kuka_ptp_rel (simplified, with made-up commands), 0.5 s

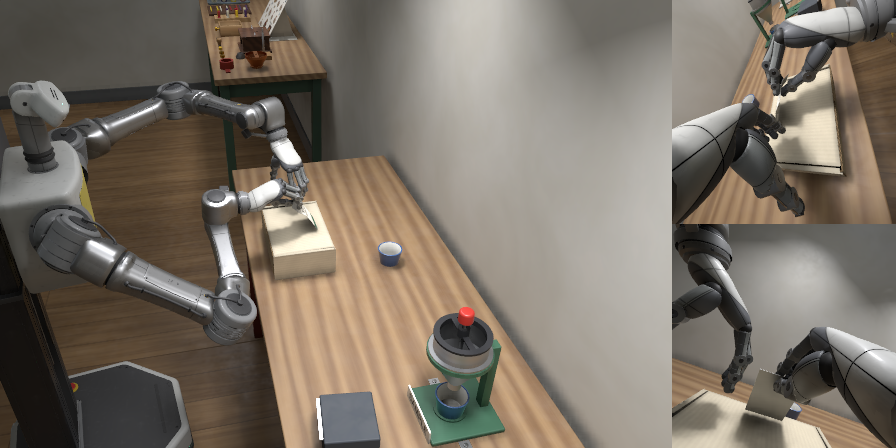R joints 51 31 -62 118 -26 -89 92, 670 -40 972, 77 12 -63, 64 -21 74, 0, tips 18 45 134, 24 57 135, 7 59 135, -12 56 130. L joints 85 50 -67 97 97 -66 -3, 677 85 951, -6 14 -99, -38 91 16, 99, tips 9 7 134, 25 -109 136, 7 -108 135, -12 -109 131. Torso joints 601. Base. Camera 220 -1410 1832, 33 77 -55, 92 -38 1

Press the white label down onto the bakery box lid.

R: PTP_REL {A1 -4.46, A2 -1.10, A3 -3.48, A4 1.13, A5 -6.04, A6 -1.09, A7 1.54}
R: SET_thumb({thumb_x -0.1, thumb_y 1.5, thumb_z -0.5})
R: SET_middle({middle_x -0.2, middle_y -1.2, middle_z -0.7})
L: PTP_REL {A1 1.48, A2 -5.96, A3 -2.36, A4 -3.27, A5 -2.80, A6 1.67, A7 3.37}
L: GRIP(99.1)
SET_torso({t1 -1.2})
